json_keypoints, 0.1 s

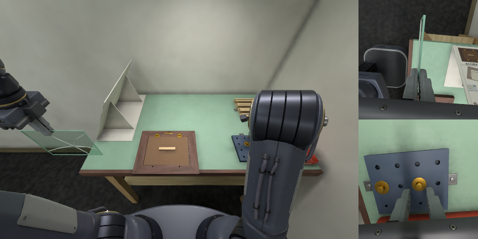R 432 -353 916, 0 0 -100, 100 0 0, 26. L 328 434 1111, 0 0 -100, 100 0 0, 2. Base. Head 0 46. Camera 52 0 1451, 70 0 -72, 0 -100 0
{"right": {"points": [431.3, -353.1, 1036.1, 408.9, -352.7, 916.0, 454.5, -352.5, 916.1]}, "left": {"points": [328.1, 434.9, 1231.3, 339.1, 434.4, 1111.3, 316.9, 434.5, 1111.3]}, "base": [0.0, 0.0, 0.000], "head": [-0.001, 0.801]}

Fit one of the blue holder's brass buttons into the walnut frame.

{"right": {"points": [434.9, -348.2, 1020.1, 411.6, -347.8, 900.2, 457.1, -347.9, 899.9]}, "left": {"points": [328.4, 435.0, 1231.9, 338.3, 434.4, 1111.9, 318.3, 434.4, 1111.9]}, "base": [0.2, 0.0, 0.000], "head": [0.002, 0.800]}
